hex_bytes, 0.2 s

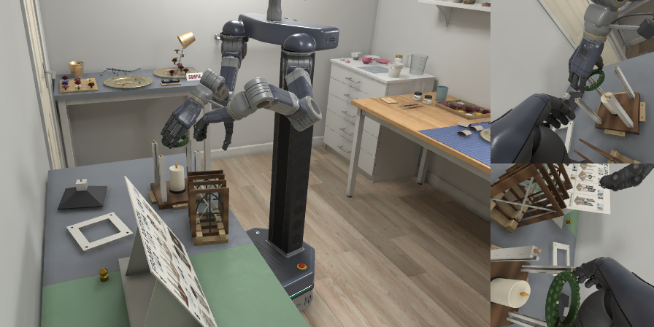R -229 570 1426, -56 82 12, -17 3 -98, 87, tips 15 -3 125, 21 101 126, 4 98 125, -12 96 122, -27 96 107. L -84 508 1258, -19 98 11, 86 21 -47, 64, tips 15 -7 125, 21 -87 125, 4 -86 126, -12 -87 122, -27 -89 109. Base. Camera 1647, 1 42 91, 100 -2 0

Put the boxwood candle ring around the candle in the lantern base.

8147FD81C8008008003F5800800800800800800800800800800800800800800800800800800800800800553800800800800800800800800800800800800800800800800800800
